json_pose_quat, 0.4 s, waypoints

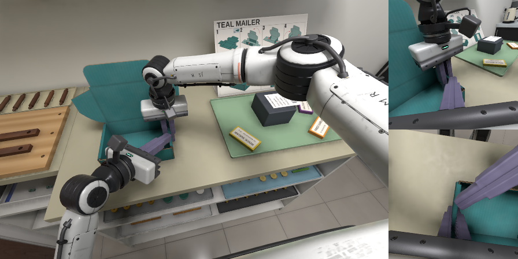R 524 -8 861, 0 0 -100, 0 100 0, 8. L 472 3 925, 70 -59 -41, -63 -78 4, 0. Base. Head -12 50. Camera 143 -15 1346, 63 -13 -76, -21 -98 0
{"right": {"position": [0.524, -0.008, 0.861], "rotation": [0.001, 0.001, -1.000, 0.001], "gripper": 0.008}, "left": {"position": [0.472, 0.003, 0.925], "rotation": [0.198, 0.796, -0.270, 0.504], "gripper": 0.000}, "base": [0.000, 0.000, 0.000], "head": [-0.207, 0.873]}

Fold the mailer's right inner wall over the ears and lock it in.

{"right": {"position": [0.524, -0.007, 0.856], "rotation": [0.002, -0.002, -1.000, 0.001], "gripper": 0.006}, "left": {"position": [0.469, -0.002, 0.888], "rotation": [0.191, 0.817, -0.281, 0.465]}, "base": [0.000, 0.000, -0.001], "head": [-0.205, 0.872]}
